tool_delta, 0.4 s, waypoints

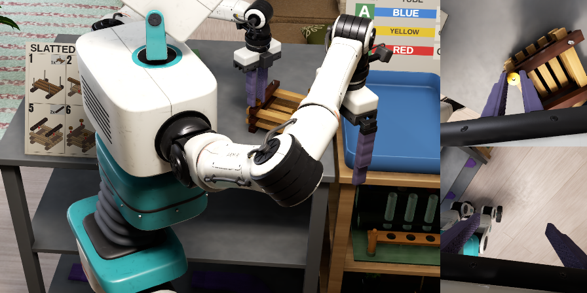R 222 846 1088, 0 100 0, 45 0 -89, 128. L 101 1115 1689, 0 100 0, 78 0 62, 23. Base. Camera 2033, 0 60 80, 100 0 0

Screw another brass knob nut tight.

R500500500 L500500505500500529477 B500500500
